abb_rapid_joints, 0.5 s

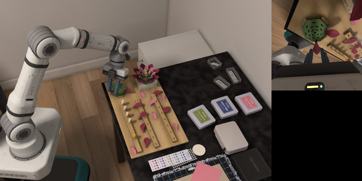R joints -41 25 101 -12 76 158, 423 258 65, -15 -40 -91, 93 -36 1, 26. Torso joints 290. Base. Camera 642 -741 1258, -7 64 -76, 100 9 -2
MoveAbsJ [-41.2,25.3,101.0,-12.0,76.5,157.7], vmax, fine, tool0;
g_MoveTo 25.6;
Set_torso [289.9];
Set_base [0.0,0.0,0.0];

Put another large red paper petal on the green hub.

MoveAbsJ [-41.2,24.3,102.5,-12.5,74.0,156.3], vmax, fine, tool0;
g_MoveTo 23.0;
Set_base [-0.2,0.0,0.0];
